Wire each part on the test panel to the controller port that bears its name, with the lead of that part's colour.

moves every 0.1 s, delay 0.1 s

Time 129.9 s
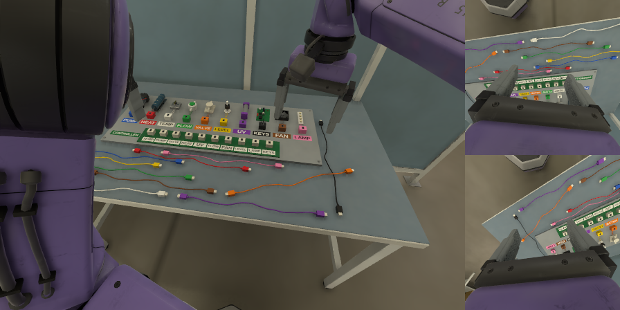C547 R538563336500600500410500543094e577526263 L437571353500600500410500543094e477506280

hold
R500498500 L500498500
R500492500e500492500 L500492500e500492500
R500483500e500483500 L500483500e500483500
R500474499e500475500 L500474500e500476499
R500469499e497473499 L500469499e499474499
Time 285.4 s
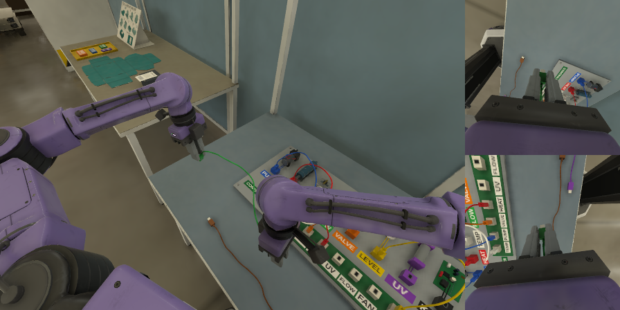C547 R531632294511598485439495421015e600561270 L475617362520597490559497581015e400568315

R477472545512491518500e504513499 L491486526495490492500
R477472546512491518500e501515501 L491486526495490492500
R477472547512490518500e498516503 L491486526494490492500
R477472547512490518500e495520505 L492487526494490492500
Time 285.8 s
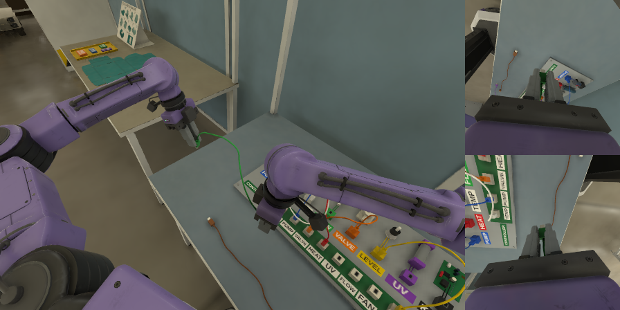C547 R522621310489599499450494414015e602565269 L472612372531594487547497588015e401568315

R476472547512490518500e492520506 L492487526495490492500
R476473547511490518500e488520508 L492488524496490493500
R476474546511490518500e485518509 L493488521496491494500
R479477540510492516500e487516507 L494490518496492495500
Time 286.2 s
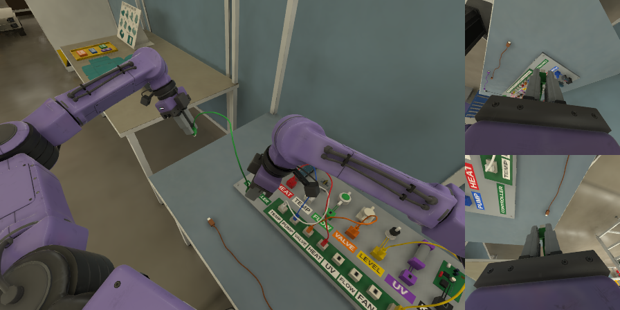C547 R514611327467594509463496407015e599572272 L469607381542590485536499593015e403567317

R483481532509494513500e488513506 L495492514497494496500
R490489519506496508500 L497495509498496497500
R495495509
hold
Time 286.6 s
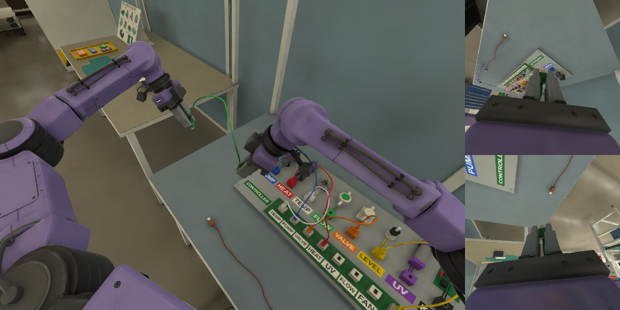C547 R508605337453587515470500405015e595577274 L467605386547587485529501596015e405567319

hold
R500500499
hold
hold
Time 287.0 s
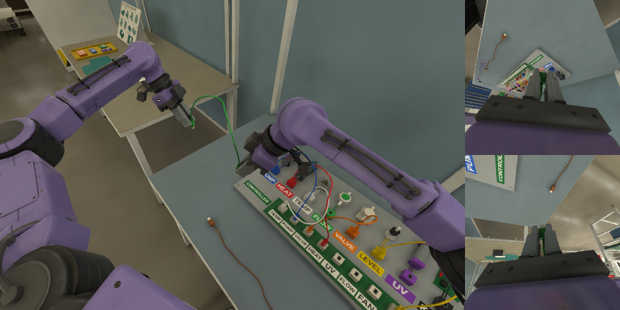C547 R508605337452587515470500404015e594577274 L467605386548587485529501596015e405567319

B500500499
B500500489
B500500471
L503500500 B500500454
R504500500 B500500448
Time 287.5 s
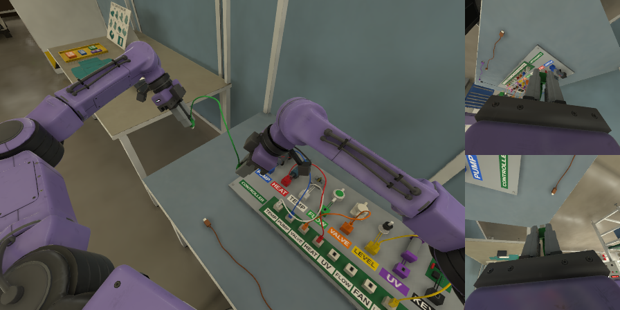C547 R508605337453587515470500404015e594577276 L467605386548586485529500596015e404567317

B500500453
B500500469
R497499499 B500500486
R495499499 L495500500 B499500491
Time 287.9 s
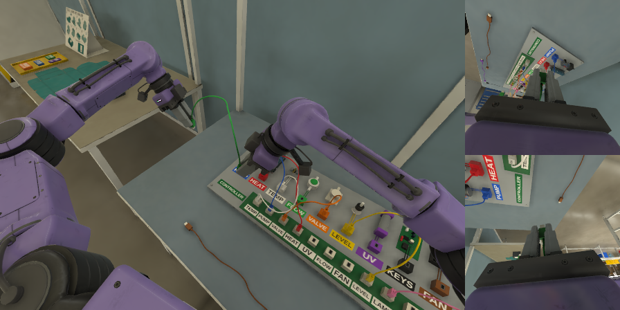C547 R508605338452586515470500404015e593577274 L467605386547587485529501596015e404567319

B497500482
R501500500 B496500467
L504499498 B494500454
L505499499 B493500444
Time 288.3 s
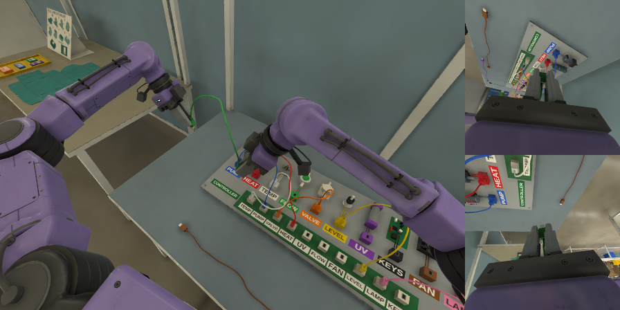C547 R508605337453587515470500404015e594577276 L467605386548586485529501596015e404567317

R502500499 B492500436
B491501429
B490501425
L501499499 B490501423
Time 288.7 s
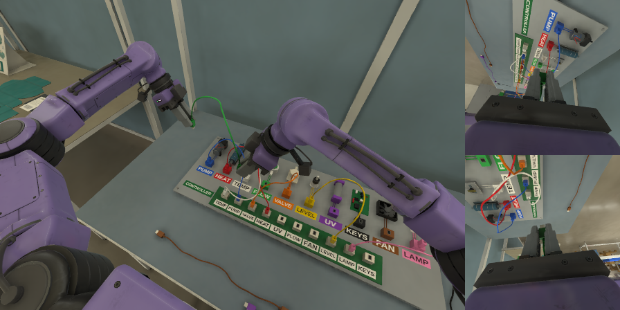C547 R509605337453587515470500405015e593577277 L468605386548587485529501596015e403567317

L502499499 B490501423
B490501425
B491501430
B492501436
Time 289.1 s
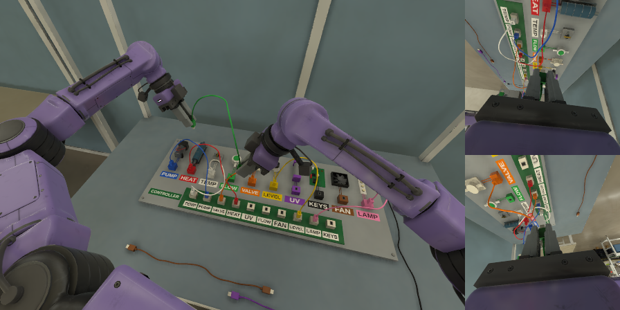C547 R508605337452587515470500404015e593577277 L468605386547587485529501596015e403567317

B493500445
L499500500 B494500455
L498500500 B496500466
R498500500 B497500478
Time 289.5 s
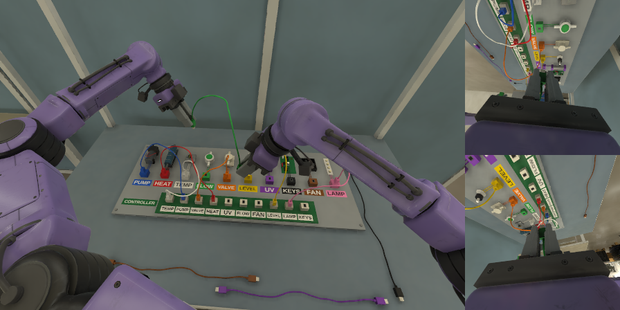C547 R508605337452587515470500404015e594577275 L468605386547587485529501596015e404567318

L498500500
R498500500 L497500500
hold
hold
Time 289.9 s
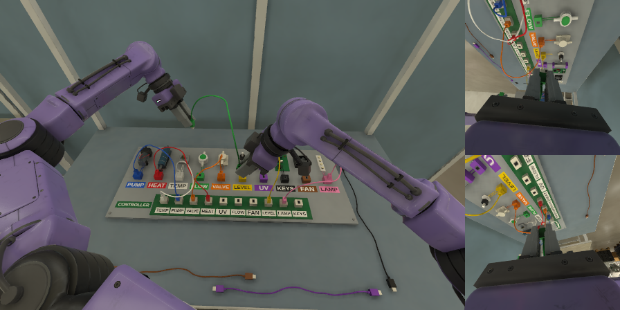C547 R508605337452587515470500404015e594577274 L467605386548587485529501596015e405567319

hold
hold
hold
hold
R500517500 L501517500
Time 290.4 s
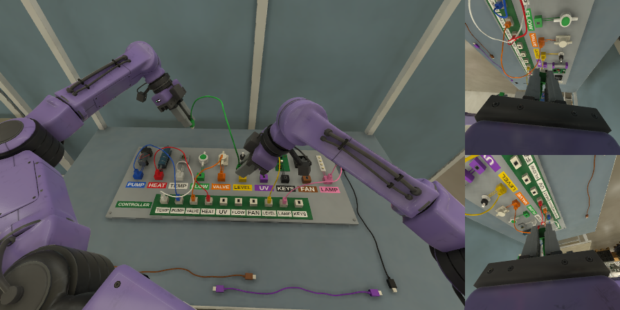C547 R508605337452587515470500404015e594577274 L467605386547587485529501596015e405567319

R502535500e503520496 L502535500
R503553501e503530494 L503553500
R503560502e501534493 L504560500
R502564506500497500500e495535494 L504563497501497500500
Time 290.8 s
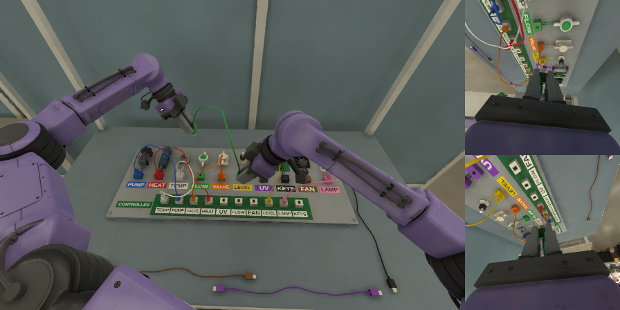C547 R508615338452587515470500404015e595583273 L467615386547587485529501596015e405569319

R502563510500493500500e488533497 L503563491501493500500
R502558516501487500500e479529501 L501558483501487500500
R502550521501483500500e470522506 L499551478501482499500
R501540522501482500500e465514509 L498540477500482499500
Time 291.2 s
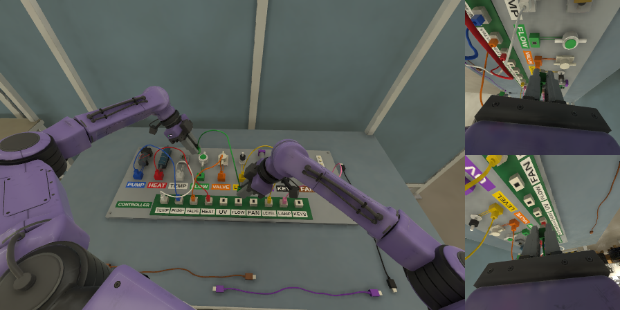C547 R509638341451587511478500402015e591595272 L469638383548587489522500598015e403574317

R500529519501485500500e467507509 L499529480500485499500
R500517512501491500500e478503506 L500516488500491500500
L501507495
R501501501500499500500 L501501499500499500500
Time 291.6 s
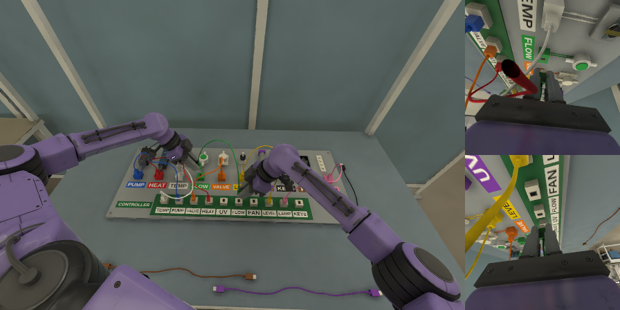C547 R509650348450586502497500400015e580598274 L469650376550587499503500600015e397576311

hold
hold
hold
hold
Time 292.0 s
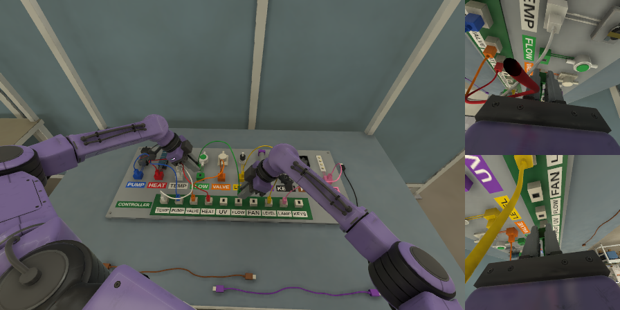C547 R509650348450586501498500400015e579598275 L469650376550587499502500600015e396576311

hold
L500500499
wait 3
R500507499 L500507500
R500514499 L499513500
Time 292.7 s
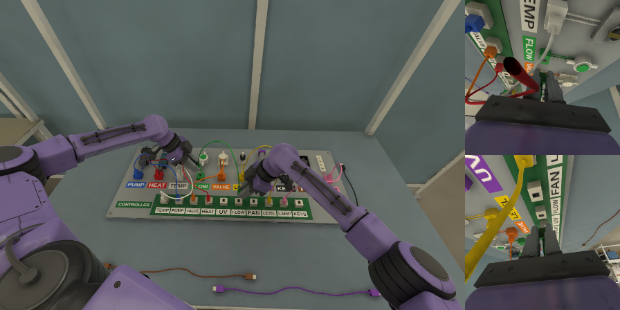C547 R509650348450586501498500400015e579598275 L469650376550587499502500600015e396576311

R500517499 L499517500
R500515500 L499515500
R500512500 L500512500
R500510500 L500509500
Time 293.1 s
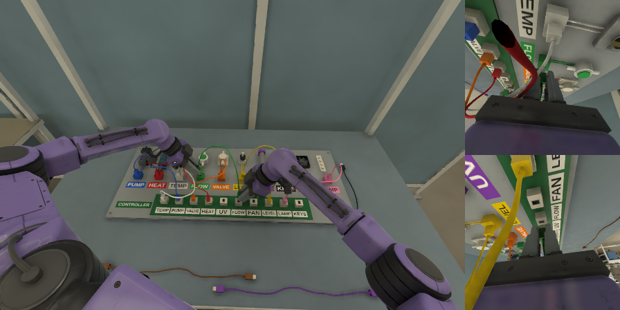C547 R509655348450586501498500400015e578600274 L468655376550587499502500600015e397577312

R500509500 L500509499
R500510500 L499510499
R500509500 L500509499
hold
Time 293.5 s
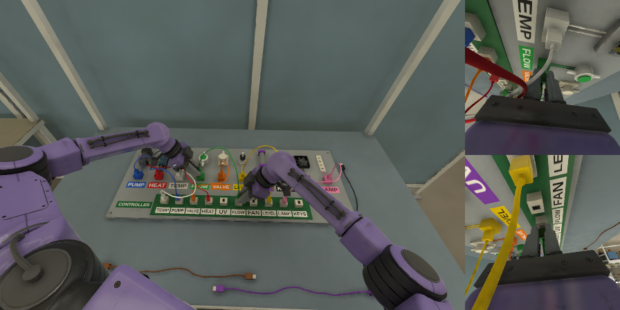C547 R509658348449586502498500400015e577601275 L468658377551586500502499600015e398578313

L500508500
hold
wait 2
R500510500 L500511500
R500514500 L500514500
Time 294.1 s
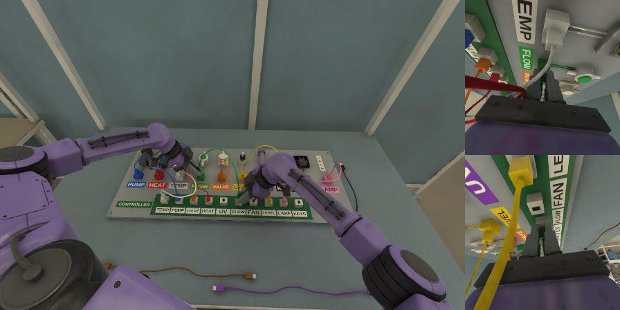C547 R509658349449586502498501400015e577601275 L468658377551586500502499600015e398578313

R500516500e493508499 L500517500
R500518500 L500518500499500502500
L500518500
hold
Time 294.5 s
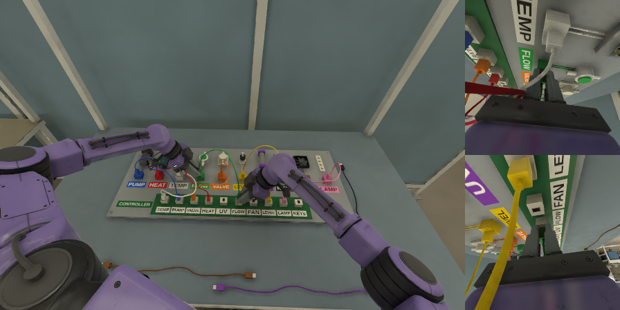C547 R509660350448585503497502400015e576603275 L468659378551586501501498600015e398578315

hold
R500512500 L499513500
R500505500 L499506500
R500498500 L499499500
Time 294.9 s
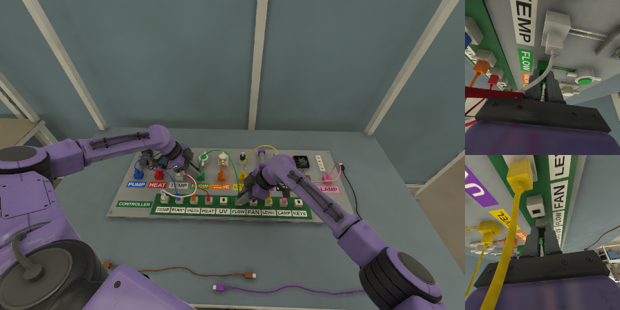C547 R509660349448585503497501400015e576603275 L468659378551586501501499600015e398578314

R500497500 L499497500
hold
hold
hold
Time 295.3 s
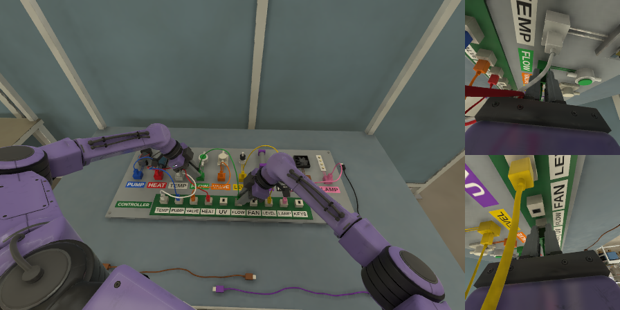C547 R509659348450586501498500400015e577602274 L468659376550587499502500600015e398577312

R501497500
hold
R501497500500500500513 L499498500500500500513
R501499500 L499499500
R500500499500503500508 L499499500500503500521
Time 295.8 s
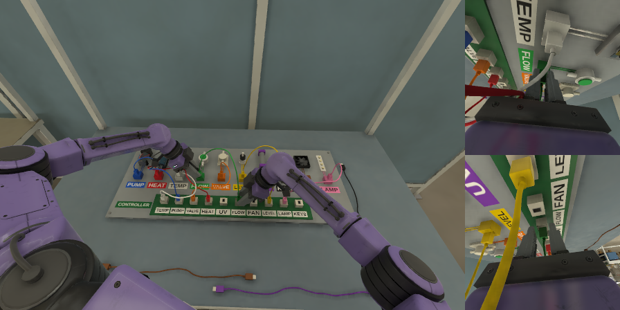C547 R509659348450587501498500400028e576602274 L468659376550587499502500600027e398578312

R500501499500509500500 L500500500500508500500
R500499499500515500500 L501499501500513500500
R501498498500519500500e520504492 L501497501500517500500
R502496496500522500500 L500496502500519500500
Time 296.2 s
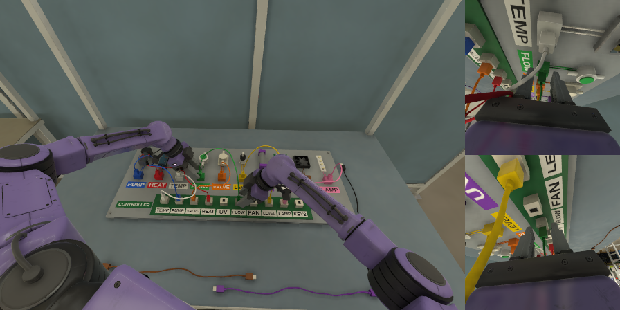C547 R509659348451587507486500401036e580602273 L468659376549587494512500599036e400578314

R505496494500523500500 L498496503500520500500
R507492488500522500500e528498489 L496494505500520500500
R508485480500521500500e532495487 L493492509500520500500
R505472474500515499500e529488490 L493484515500517500500
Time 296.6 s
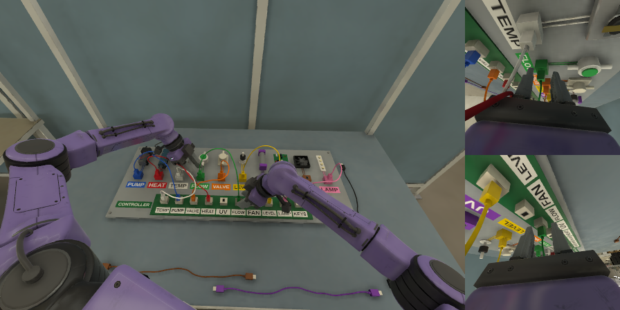C547 R511656345455587521459500409036e588602270 L467657378546587481537500593036e404578318

R501457474498507496500e521476498 L496473524500513501500
R497446479497499493500e509466508 L499460526501507502500e519494513
R496440486495494491500e498458516 L502452522502501505500
R496437492494492489500e490452519 L503447515504496507500
